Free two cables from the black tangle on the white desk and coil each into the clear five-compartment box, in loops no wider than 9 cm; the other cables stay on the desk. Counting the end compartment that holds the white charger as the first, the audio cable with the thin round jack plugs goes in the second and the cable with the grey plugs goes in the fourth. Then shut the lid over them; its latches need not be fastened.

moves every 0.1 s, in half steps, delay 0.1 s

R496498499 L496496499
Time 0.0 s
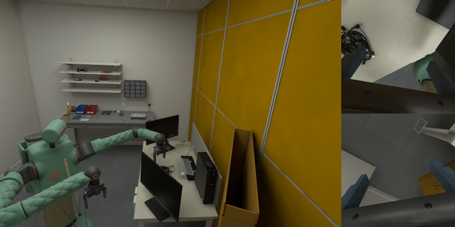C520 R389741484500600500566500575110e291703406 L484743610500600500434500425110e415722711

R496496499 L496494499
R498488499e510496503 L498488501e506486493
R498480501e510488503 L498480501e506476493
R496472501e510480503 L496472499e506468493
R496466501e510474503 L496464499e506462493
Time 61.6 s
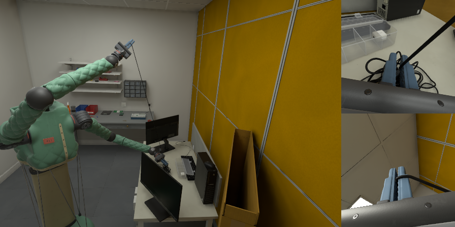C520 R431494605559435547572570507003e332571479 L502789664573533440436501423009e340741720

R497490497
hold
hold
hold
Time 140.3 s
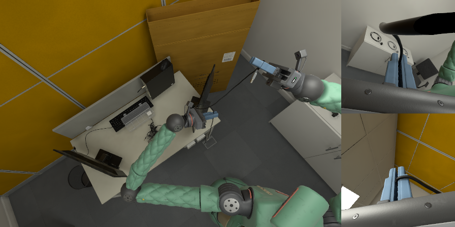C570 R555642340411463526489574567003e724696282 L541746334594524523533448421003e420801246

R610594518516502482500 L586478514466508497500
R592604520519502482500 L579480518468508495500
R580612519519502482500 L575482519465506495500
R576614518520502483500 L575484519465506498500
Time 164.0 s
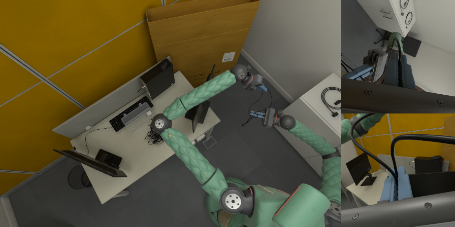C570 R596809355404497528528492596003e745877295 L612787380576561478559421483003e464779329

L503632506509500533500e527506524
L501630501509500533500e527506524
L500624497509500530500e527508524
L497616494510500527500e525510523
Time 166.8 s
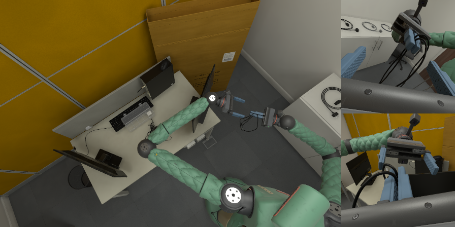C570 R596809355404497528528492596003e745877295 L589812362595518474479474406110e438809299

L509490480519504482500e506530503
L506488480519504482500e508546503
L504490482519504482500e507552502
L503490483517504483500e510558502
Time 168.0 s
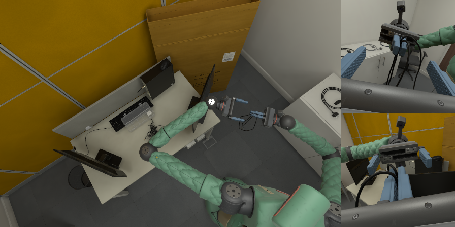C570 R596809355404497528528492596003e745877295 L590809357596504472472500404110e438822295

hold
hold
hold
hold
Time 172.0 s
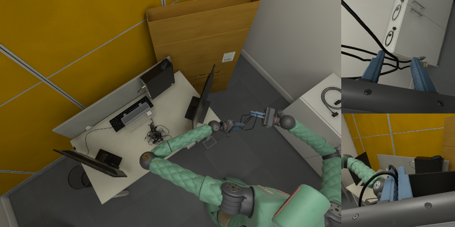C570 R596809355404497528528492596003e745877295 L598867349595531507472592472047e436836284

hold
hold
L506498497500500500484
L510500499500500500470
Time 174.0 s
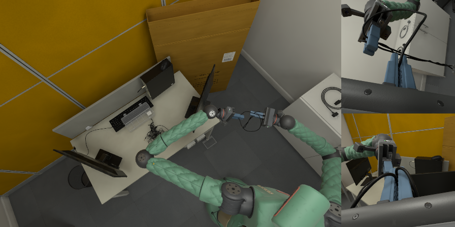C570 R596809355404497528528492596003e745877295 L588813351596527488471593477003e434821287

L509372494499512496500e525504554
L517372492500510497500e533502566
L526372489501510499500e546502578
R503496497 L534378489501510499500e553498586
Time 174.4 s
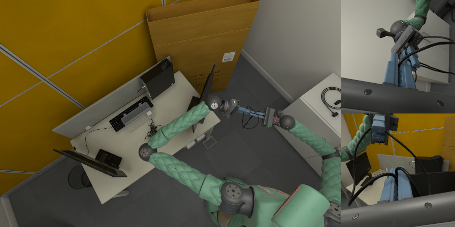C570 R596809355404497528528492596003e745877295 L590786350595525481471593479003e440820299

L540378486499508499500e555492588
L543380486499508499500e560486590
L543386486501508499500e565474587
L543388486501508499500e567466583
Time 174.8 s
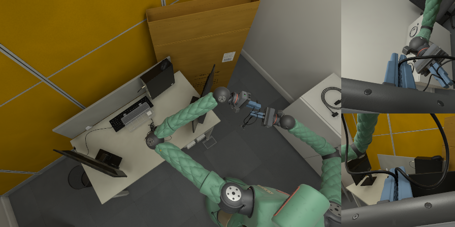C570 R596809355404497528528492596003e745878295 L598764348594524475470594480003e449817313

L541404485e560470570
L537420486e552470556
L533430491e545468546
L530436491e538472539
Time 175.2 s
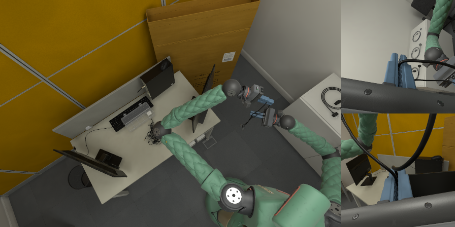C570 R596809355404497528528492596003e745877295 L606745346593525473470594482003e460809327

L518462493
L509486494500500500500
hold
L501498496
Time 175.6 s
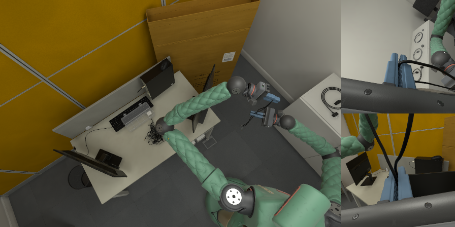C570 R596809355404497528528492596003e745877295 L609739346593524473470594482003e465804332

hold
hold
L506498494
L506496494
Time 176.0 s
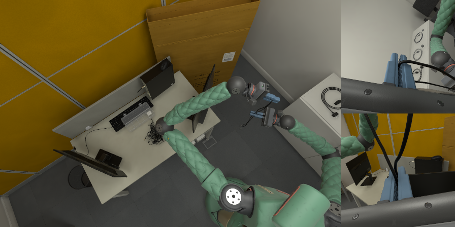C570 R596809355404497528528492596003e745877295 L609739346593524473470594482003e465804332

hold
hold
hold
hold
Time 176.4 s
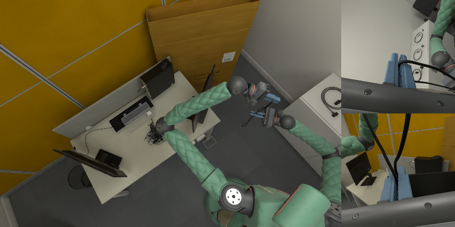C570 R596809355404497528528492596003e745877295 L609739346593524473470594482003e465804332

hold
hold
hold
hold
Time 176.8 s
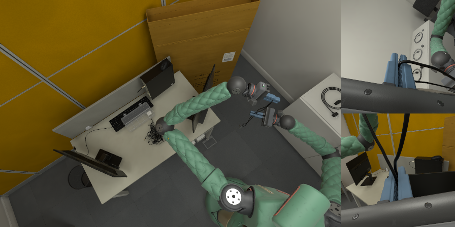C570 R596809355404497528528492596003e745877295 L609739346593524473470594482003e465804332

hold
hold
R501496496540502489510 L499488499476494507510
R501496496578504480515e537450512 L496478501452488511508e489480491
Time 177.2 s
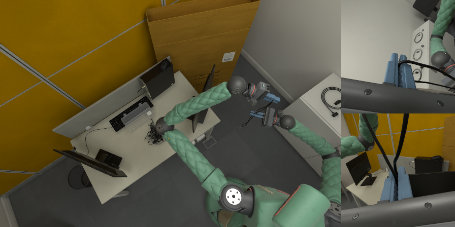C570 R596809355404497528528488595003e745877295 L609739346593524473470593479003e465804332

R501498496589504474500 L499478501443486513500e487474490
R504498496591504473510 L501484501442486515504e490480493
R503496497594502473500 L504490504442486515500e496482496
R503496497594502473500 L504494507442486515519e494484494
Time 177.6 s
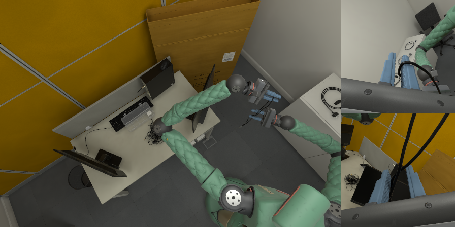C570 R596808355404496528520421558028e756862298 L608735347594522472465568436016e462796329

R501500496592504472500 L506502511440486513500e493488493
R500496494591504473500 L507502513440486513513e499494499
R500494494594504473497 L507506513442488515500e510510510
R500498494594504473496 L507514513446490513513e511518511
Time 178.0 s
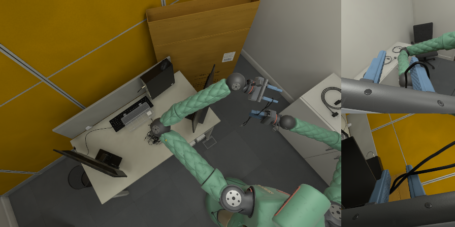C570 R596809355404496528502400494029e762848300 L609736351594520472467530410043e460795327

R501498496594504473509e517442512 L507516513462492509500e510524510
R501498496591502473500e524410516 L506514511480496503514e510526510
R500498494592502472500 L507516510490498498500e511526511
R500498494592504472500 L506516511493498498513
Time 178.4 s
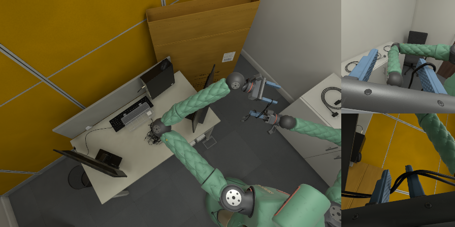C570 R596808355404496528483428432028e767833303 L610740354594517472470511405070e461798328

R499500493595504472500 L506524511492498500500
R500500494594504473500 L506522511492498500513
R501498496594504473500 L507522510492500500500e515532513
R501500496591502473500 L507524510490500501500e518542516
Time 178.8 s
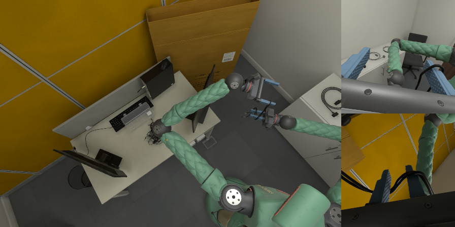C570 R596808355404496529472493404027e768825303 L611746357595515472471506404097e461803328

R501500496591502473500 L506526506490498501500e511538509
R501502496587504474500 L503524500490498501500
R500498497557502484500 L500510494
L500500494497500500500
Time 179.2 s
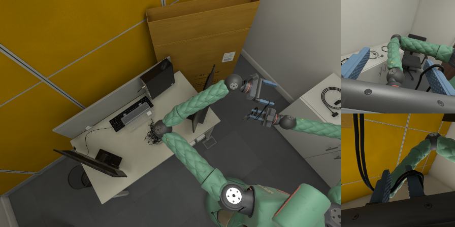C570 R596808355404496528474550418026e769819304 L611752359595514472472501404097e461808328

R501500496 L501496496
hold
hold
hold
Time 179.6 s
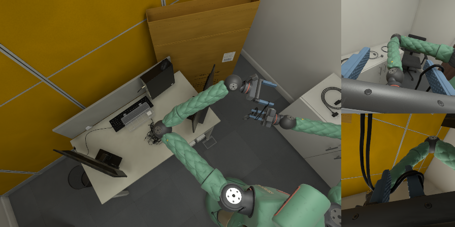C570 R596808355404496528474552418026e769819304 L611752358595514472472501404097e461808328

hold
hold
hold
hold
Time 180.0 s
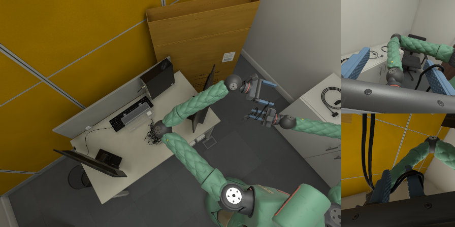C570 R596808355404497528474552418026e769819304 L611752359595514472472501404097e461808328

R501498496541502488500 L503512494497500500500
R501498496584504477500 L502530493
R500498497601504472500 L502532493496500499500
R500498497599504473500 L501524496
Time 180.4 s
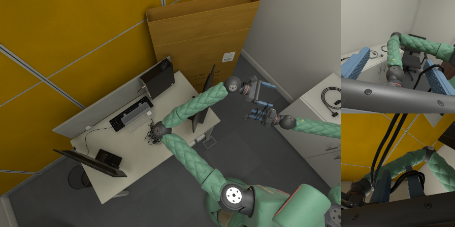C570 R596809355404496528483586453027e769816305 L611757358595513472472500404097e460812326

R501498496601504472500 L501518496499500499500
R503498497601504472500 L504516496e504512501
R503496497599504470500 L504512496500500497500e504512501
R503496497599504470500 L503512494
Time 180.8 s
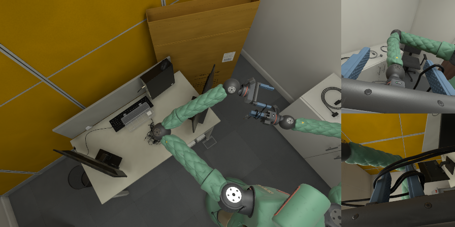C570 R596809355404496528501599516027e770813305 L611760358595512472472500404097e459814325

R501496496601504472500 L501518496
R501496496599504473500 L501520499499500499500
R501498496601504472500 L501524499
R501498499601504472500e497474506 L503524497499500499500e507538502
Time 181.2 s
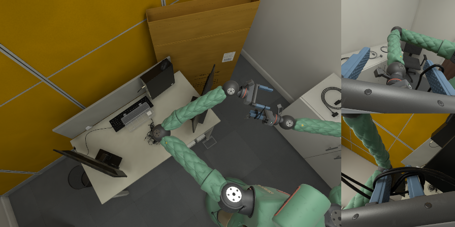C570 R596809355404496528522551583026e770806305 L611766358596510472472500404097e458817323

R500498497598504472500e494470506 L503524494499500499500e517548506
R501498496599504470500 L503526494499500499500
R500498494599504470500 L501524496499500499500
R500498494601504472500 L501524496499500499500
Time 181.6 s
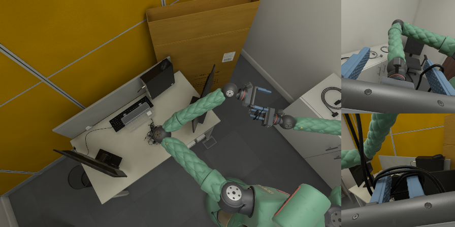C570 R596809355404496528528487595026e769796306 L611772358596509472472501404097e459824323

R500498494602504470500 L501524496497500497500
R500498494592504472500e484444507 L503522497
R500498494558502482500e489464506 L503512497
R500498494523500495500 L503504497
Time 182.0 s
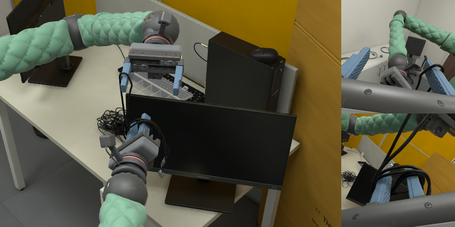C540 R484694475509496599563423491026e469663298 L490662461491507401400500509097e424713604

hold
R496498498500500500500
hold
hold
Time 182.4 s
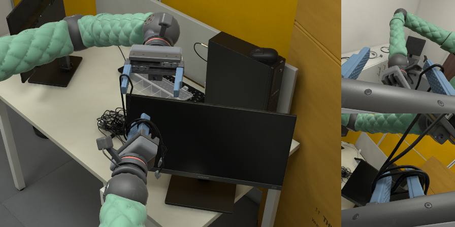C540 R484694475509496599562422491026e469663298 L490663460491507401400500509097e424713604

hold
hold
hold
hold
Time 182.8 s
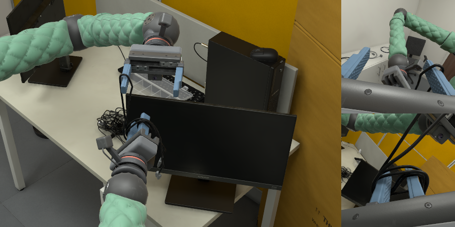C540 R484694475509496600562422491026e469663299 L490663461491507401400500509097e424713604

hold
hold
hold
hold
hold
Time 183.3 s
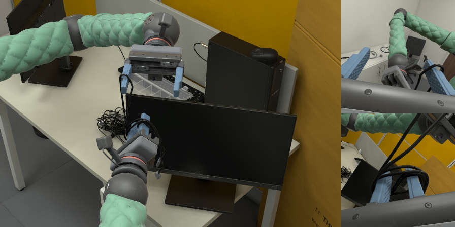C540 R484694475509496600562422491026e469663299 L490663461491507401400500509097e424713604

R494498499496502462500 L496512498501500509500
R494498499493504421500 L498528497500500519500e496510501
R496496501492504405500 L497530499501500523500e494510502
R496496501492504407500 L497526499500498522500e498524494
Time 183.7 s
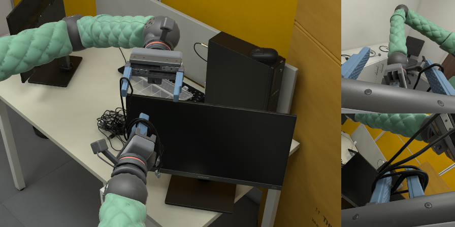C540 R484694475510496599530405493026e469653302 L490667461490506401401492509097e422714605

R496496498491504406500 L498524497501498523500e502536489
R496496498491504406500 L497522495501498523500e504530488
R498496497491504406500 L498524497500500522500e498518497
R496498498492504407500 L496528498502500521500e496516498
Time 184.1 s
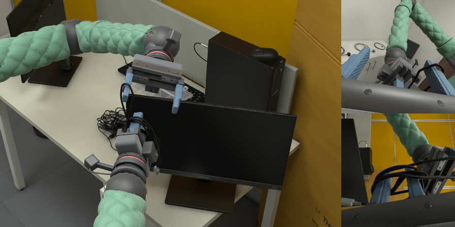C540 R484694475510496599461408500026e467639308 L490673461491505401403475508097e420718605

R496498498491504406500 L496532498503498522500e497528492
R496496498491504413500 L495530496502498521500e498536489
R496496498493502435500 L496522498500500514500
R496498498496500462500 L496512498498500508500
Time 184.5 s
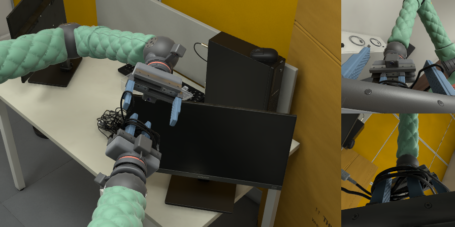C540 R484694475510496599413451507026e465629313 L490680461491504401408461507097e418723604

R498498497498500475500 L498506497499500506500
R498496497499502477500 L497504495502500506500
R496496498499502477500 L496506498502500506500
R496498498497502478500e503490519 L496506498501500504500
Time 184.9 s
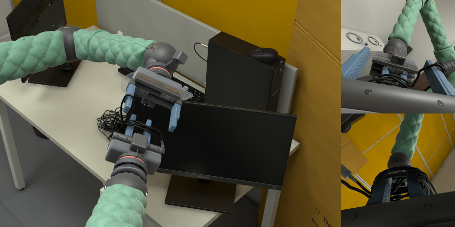C540 R484694475509496599405469508026e465627315 L490682461490504401410456507097e417724605

R494498502497500478500e496452548 L496506498501500504500
R494498502497500478500e482398596 L496506498501500504500
R497496499500500486500e482412589
R497496499500502493500
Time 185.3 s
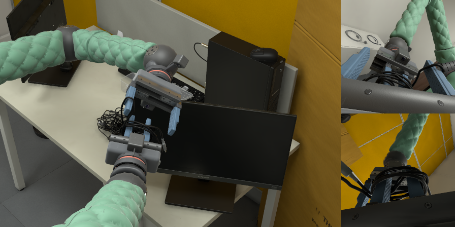C540 R484694475509496600402483508026e463615324 L490684461490504401412454507096e417724605

hold
R501496490
hold
hold
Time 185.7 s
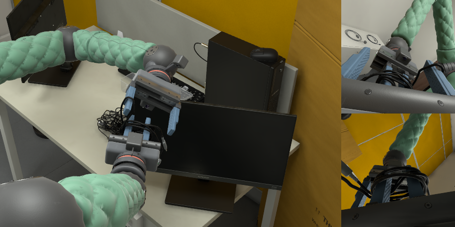C540 R484694475510496599401486509026e460609329 L490684461490503401412453507097e417724605

hold
hold
hold
hold
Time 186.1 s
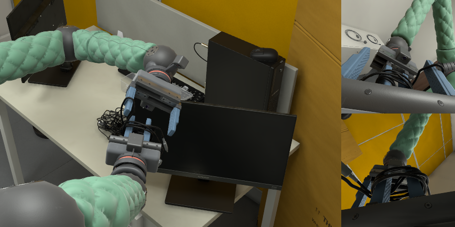C540 R484694475510496599401486509026e461609330 L489684461490503401412453507097e417724605

hold
hold
R498498497
hold
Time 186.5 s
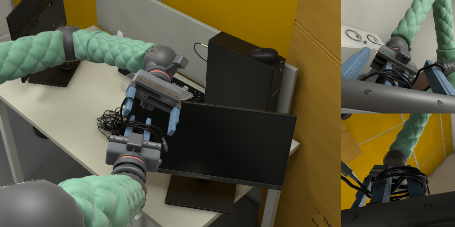C540 R484694475510496599401486509026e461609329 L489684461490503401412453507097e417724605

hold
hold
hold
L498506494502498518500
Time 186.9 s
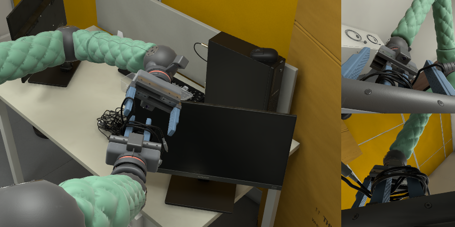C540 R484694475510496599401486509026e461609329 L489684461490503401412454507097e417724605

L500512493503498534500e504508495
L500514493505498540500e507520488
L500516493505498540500e506514491
L498516494503498541500e502508496
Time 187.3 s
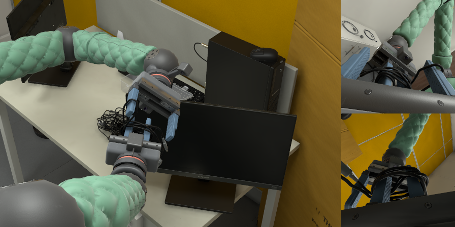C540 R484694475510496599401486509026e461609329 L490686460491504400423437505096e417725605

L496512498503498541497e502518492
L493512497504500538500
L491510497504500538490
L491508497503498541500
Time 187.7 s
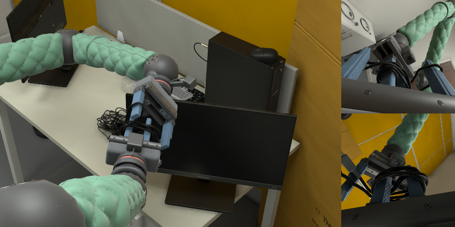C540 R484694475510496599401486509026e461609329 L490690460491503401444417502093e416727605

L489508498505498540494e496512498
L486506497505498540500e498514497
L484504498504498538490
L484500498504500538490e497508499
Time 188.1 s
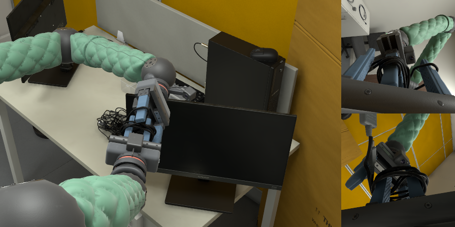C540 R484694475510496599401486509026e461609329 L488693460491503400475403499072e413726606

L483500499505500540490e498510497
L484502498505498540500e496508498
L484500498504498538490e496514498
L484500498503500529493e498514497
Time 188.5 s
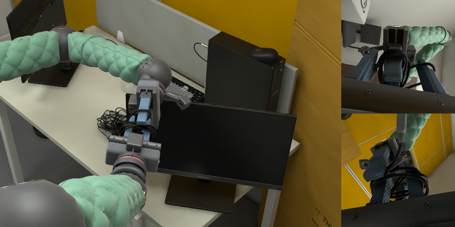C540 R484694475510496599401486509026e461609329 L485693460491504400504400496060e411726607

L486500497502500521490
L488498496
L488500496
hold
